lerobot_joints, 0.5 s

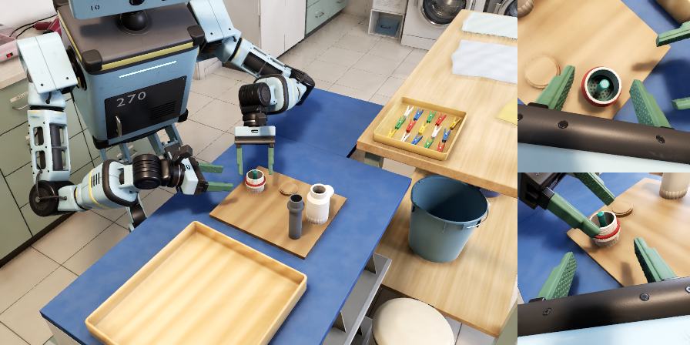R joints 61 21 -41 111 -111 55 -29, 484 46 78, 19 90 -38, 98 -21 1, 75. L joints 72 44 -48 129 -134 79 30, 504 138 75, 53 -36 -77, -57 -82 -1, 72. Torso joints 370. Base. Camera 1324 -374 829, -66 42 -62, 55 83 -2
{"right_j1.pos": 60.5, "right_j2.pos": 21.2, "right_j3.pos": -41.3, "right_j4.pos": 110.6, "right_j5.pos": -110.9, "right_j6.pos": 55.3, "right_j7.pos": -29.0, "right_grip.pos": 68, "left_j1.pos": 72.5, "left_j2.pos": 44.2, "left_j3.pos": -48.0, "left_j4.pos": 128.6, "left_j5.pos": -134.2, "left_j6.pos": 78.8, "left_j7.pos": 30.0, "left_grip.pos": 66, "t1.pos": 370.3, "forward.pos": 0.0, "left.pos": 0.0, "turn_left.pos": 0.0}

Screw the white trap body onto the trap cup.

{"right_j1.pos": 60.6, "right_j2.pos": 20.1, "right_j3.pos": -42.0, "right_j4.pos": 109.4, "right_j5.pos": -111.6, "right_j6.pos": 54.8, "right_j7.pos": -29.4, "right_grip.pos": 68, "left_j1.pos": 89.6, "left_j2.pos": 33.0, "left_j3.pos": -51.6, "left_j4.pos": 112.7, "left_j5.pos": -129.6, "left_j6.pos": 103.6, "left_j7.pos": 53.9, "left_grip.pos": 63, "t1.pos": 369.4, "forward.pos": 0.0, "left.pos": 0.0, "turn_left.pos": 0.0}
